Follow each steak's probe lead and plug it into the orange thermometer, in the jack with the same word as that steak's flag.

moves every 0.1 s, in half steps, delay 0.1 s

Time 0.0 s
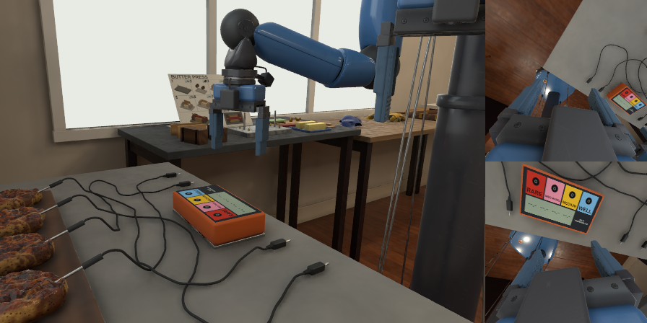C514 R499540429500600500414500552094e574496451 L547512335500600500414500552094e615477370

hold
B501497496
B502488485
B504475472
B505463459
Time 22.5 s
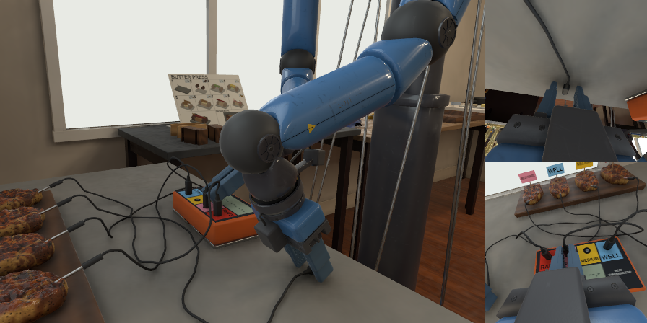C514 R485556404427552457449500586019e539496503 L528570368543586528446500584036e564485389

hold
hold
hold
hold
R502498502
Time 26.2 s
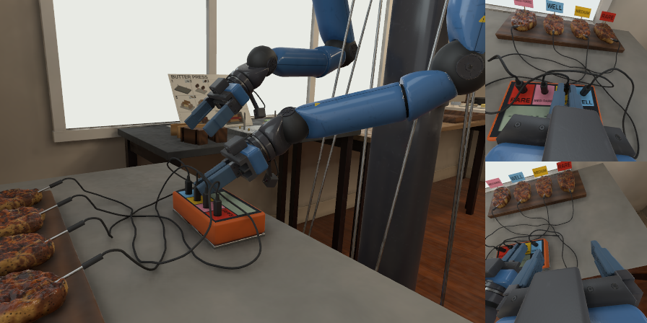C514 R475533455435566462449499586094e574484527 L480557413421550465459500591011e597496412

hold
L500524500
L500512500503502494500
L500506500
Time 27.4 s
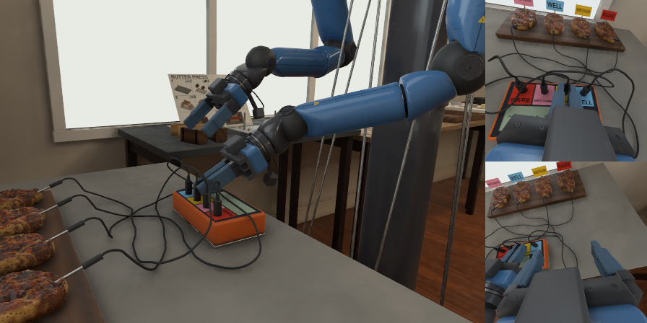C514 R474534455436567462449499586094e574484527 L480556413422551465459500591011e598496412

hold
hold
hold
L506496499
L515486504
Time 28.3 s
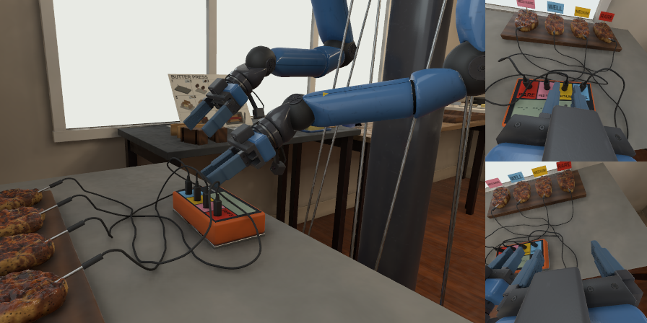C514 R474534455436567462449499586094e574484527 L486550415423554466459500591026e604496410

L539432517505500489540
L530438512506500487540
L521458509506500487540
L511486505504500487540
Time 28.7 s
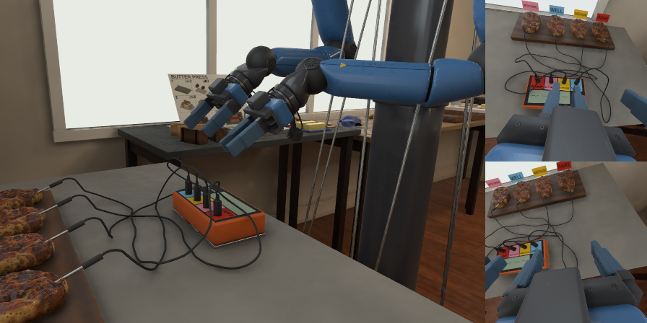C514 R475534455436567462449499586094e574484527 L494535419427561468460499591026e611496407

L502502502503500490540
L498502500501500496540
L500500500500500500540
L500500500500500500530
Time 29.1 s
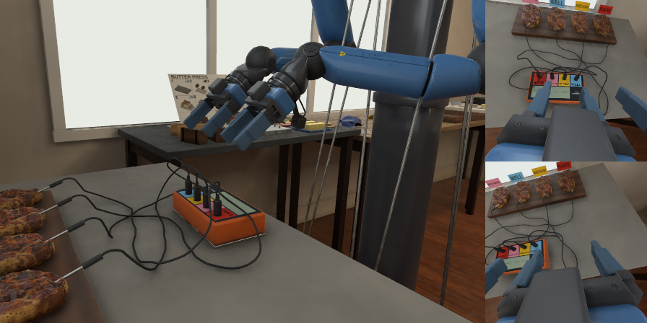C514 R474534455436567462449499586094e574484527 L495534419432567470460500592064e610496408

hold
hold
hold
hold
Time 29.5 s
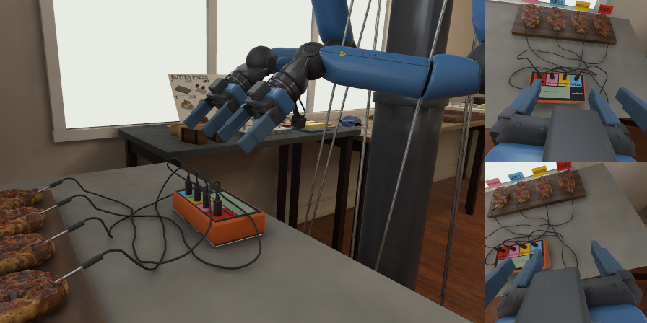C514 R475534455436567462449499586094e574484527 L496534419432567470460500592094e610496408

hold
hold
hold
hold
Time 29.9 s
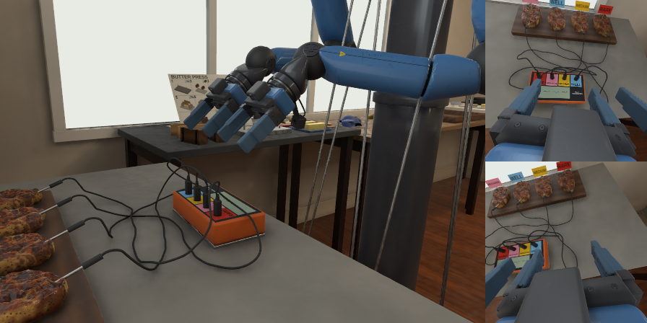C514 R475534455436567462449499586094e574484527 L495534419432567470460500592094e610496408

hold
hold
hold
hold
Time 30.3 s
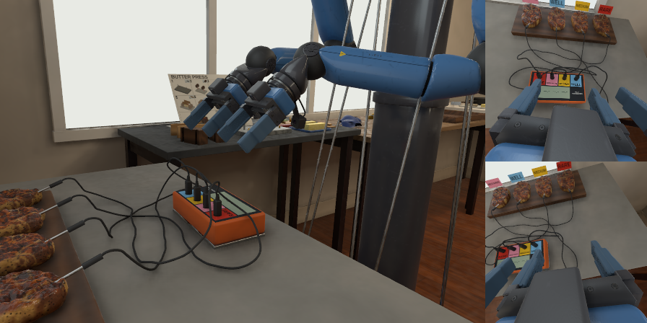C514 R475534455436567462449499586094e574484527 L495534419432567470460500592094e610496408

done
